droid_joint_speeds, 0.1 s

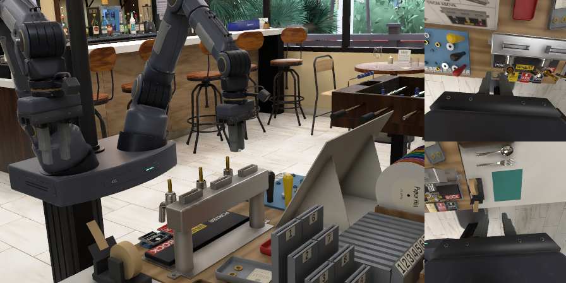R joints 1 15 -22 86 -14 73 -19, 430 -412 311, 0 0 -100, 0 -100 0, 30. L joints -30 36 -18 95 -11 56 21, 478 111 213, 0 0 -100, 0 -100 0, 18. Torso joints 573. Base. Camera 1292 -952 579, -63 74 -25, 77 64 -4

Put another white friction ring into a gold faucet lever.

[0.00, 0.00, 0.00, 0.00, 0.00, 0.00, 0.00, 0.73, -0.46, 0.29, 0.14, -0.46, 0.10, 0.34, 0.51, 1.00, 0.000, 0.000, 0.000, 0.00]
